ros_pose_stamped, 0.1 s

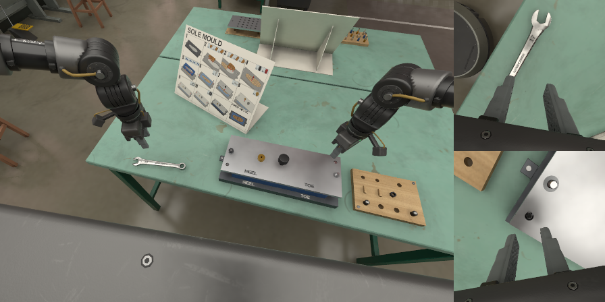R 538 -313 909, -1 0 -100, -66 75 0, 29. L 463 341 947, 0 0 -100, 96 29 0, 38. Base. Head 9 59. Camera 118 10 1513, 52 8 -85, 15 -99 0
right_pose: {position: {x: 0.5380, y: -0.3130, z: 0.9087}, orientation: {x: 0.354, y: -0.935, z: -0.002, w: 0.002}}
right_gripper: {position: 0.0291}
left_pose: {position: {x: 0.4628, y: 0.3413, z: 0.9474}, orientation: {x: -0.597, y: -0.802, z: 0.000, w: 0.000}}
left_gripper: {position: 0.0382}
base: {forward: 0.0000, left: 0.0000, turn_left: 0.000}
head: {pan: 0.155, tilt: 1.021}

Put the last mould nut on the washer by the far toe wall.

right_pose: {position: {x: 0.5232, y: -0.3687, z: 0.9032}, orientation: {x: 0.383, y: -0.924, z: 0.003, w: 0.003}}
left_pose: {position: {x: 0.4627, y: 0.3416, z: 0.9477}, orientation: {x: -0.597, y: -0.802, z: 0.000, w: 0.000}}
base: {forward: -0.0001, left: 0.0000, turn_left: 0.000}
head: {pan: 0.154, tilt: 1.021}
